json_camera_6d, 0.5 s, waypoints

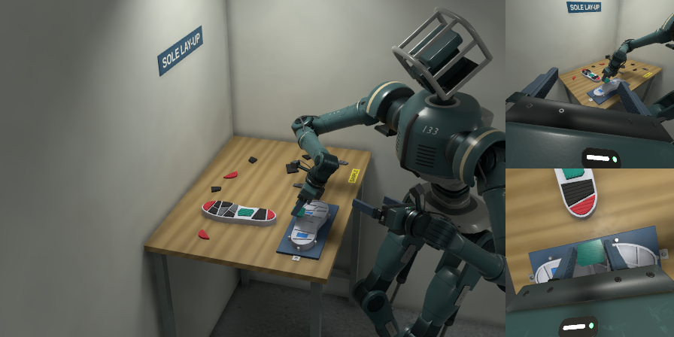R 151 131 2030, -40 71 58, 32 -48 82, 52. L 310 87 1550, -59 -31 74, 79 -2 62, 110. Base. Camera 1179, -4 -87 -49
{"right": {"position": [0.151, 0.131, 2.030], "rotation": [-0.858, -0.512, 0.033, 0.320, -0.482, 0.816], "gripper": 0.052}, "left": {"position": [0.310, 0.087, 1.550], "rotation": [0.175, -0.951, -0.255, 0.786, -0.021, 0.618], "gripper": 0.110}, "base": [0.000, 0.000, 0.000]}

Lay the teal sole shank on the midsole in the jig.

{"right": {"position": [0.171, 0.158, 1.993], "rotation": [-0.886, -0.460, -0.062, 0.198, -0.495, 0.846], "gripper": 0.047}, "left": {"position": [0.310, 0.087, 1.549], "rotation": [0.175, -0.951, -0.255, 0.786, -0.021, 0.618], "gripper": 0.110}, "base": [0.000, 0.000, 0.000]}
